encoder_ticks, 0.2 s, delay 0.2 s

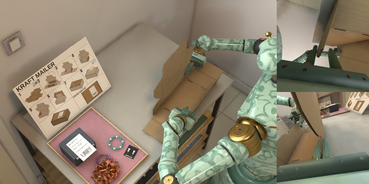R joints 51 40 -49 80 -67 73 -107, 532 -106 55, -1 98 -18, 100 0 -4, 3. L joints 68 66 -82 128 -79 35 -67, 382 95 67, 3 -87 -50, 100 0 6, 33. Torso joints 239. Base. Camera 52 969 1463, 34 -48 -81, -81 -59 0
2626,2500,1490,2964,1290,2882,826,3,2819,2799,1115,3505,1144,2449,1283,33,239,0,0,2048

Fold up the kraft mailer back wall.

2618,2501,1495,2969,1290,2878,804,0,2746,2880,1171,3426,1321,2557,1021,44,239,0,0,2048
